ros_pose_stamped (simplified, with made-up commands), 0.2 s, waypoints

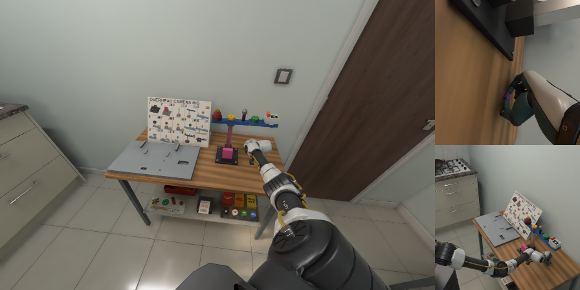R 480 -747 1, 8 -64 -77, 99 14 0, 6, tips 18 32 106, 18 61 108, 7 44 65, -10 42 57, -22 41 52. Base. Head -41 36. Camera 94 -63 645, 56 -53 -63, -66 -75 5
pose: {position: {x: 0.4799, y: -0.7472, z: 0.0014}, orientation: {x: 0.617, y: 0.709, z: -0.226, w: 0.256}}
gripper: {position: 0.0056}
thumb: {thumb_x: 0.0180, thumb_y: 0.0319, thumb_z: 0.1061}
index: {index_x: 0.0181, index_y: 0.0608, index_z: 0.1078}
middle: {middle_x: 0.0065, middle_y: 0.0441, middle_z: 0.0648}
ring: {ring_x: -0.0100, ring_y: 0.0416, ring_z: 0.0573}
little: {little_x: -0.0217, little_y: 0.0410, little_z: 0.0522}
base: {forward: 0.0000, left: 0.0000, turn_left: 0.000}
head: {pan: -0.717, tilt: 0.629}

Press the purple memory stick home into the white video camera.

pose: {position: {x: 0.4794, y: -0.7473, z: 0.0022}, orientation: {x: 0.617, y: 0.709, z: -0.227, w: 0.256}}
gripper: {position: 0.0000}
thumb: {thumb_x: 0.0175, thumb_y: 0.0351, thumb_z: 0.1045}
index: {index_x: 0.0191, index_y: 0.0548, index_z: 0.1053}
middle: {middle_x: 0.0065, middle_y: 0.0446, middle_z: 0.0643}
ring: {ring_x: -0.0101, ring_y: 0.0418, ring_z: 0.0570}
little: {little_x: -0.0214, little_y: 0.0410, little_z: 0.0522}
head: {pan: -0.715, tilt: 0.629}
